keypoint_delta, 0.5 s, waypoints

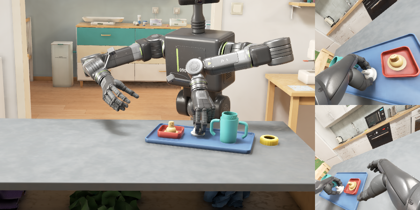R -87 405 1657, 85 47 -24, -28 0 -96, 90, tips 15 -6 125, 21 99 125, 4 99 125, -13 99 122, -28 99 105. L 156 500 1616, 0 100 0, -20 0 98, 24, tips 15 -29 123, 24 -67 125, 6 -68 125, -10 -41 63, -21 -39 57. Base. Camera 530, 1 25 97, 100 -2 0

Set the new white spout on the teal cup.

R500500500499500495501500504t500500500i500500500m500500500r500500500l500501500 L501472500502501485497501513t501489497i498506498m501508497r500500495l500500497 B500500500
